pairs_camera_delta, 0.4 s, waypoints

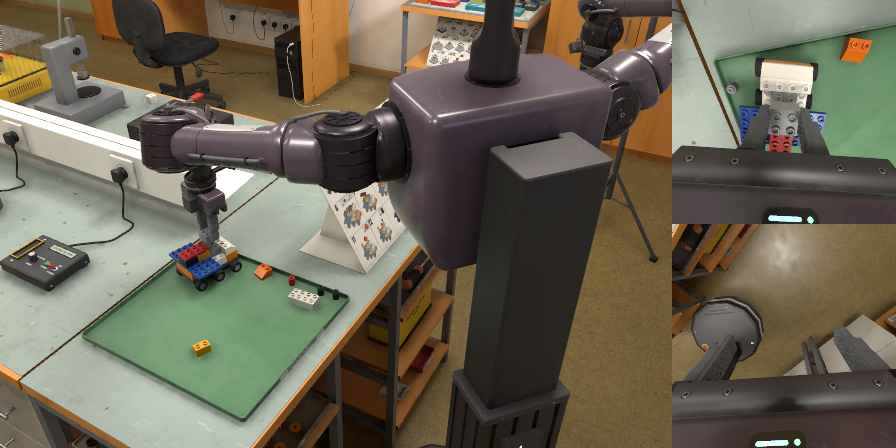R 579 -245 1495, 3 82 57, 95 -20 25, 110. L -293 18 1484, 2 82 58, 69 40 -60, 30. Base. Camera 970, -3 -82 -57

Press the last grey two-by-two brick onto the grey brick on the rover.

R: position x=+0 y=+0 z=+1 rotation rx=-0.1 ry=+0.0 rz=+0.0 | L: position x=+2 y=+2 z=+4 grip=-29 | base forward=+0 left=+0 turn_left=+0.0
